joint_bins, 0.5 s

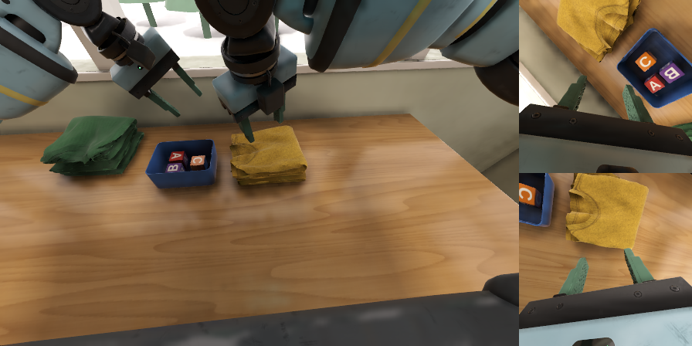R joints 145 15 -88 97 94 -101 52, 504 -41 214, 28 -16 -95, 45 -85 28, 60. L joints 120 33 -60 87 88 -89 -102, 618 131 214, 27 -41 -87, -36 80 -49, 60. Torso joints 318. Base. Head -5 50. Camera 219 -7 414, 64 -6 -77, -9 -100 0

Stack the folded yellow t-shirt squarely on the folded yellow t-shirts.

133 170 135 163 132 125 67 167 132 154 134 174 128 113 199 168 128 128 128 128 128 128
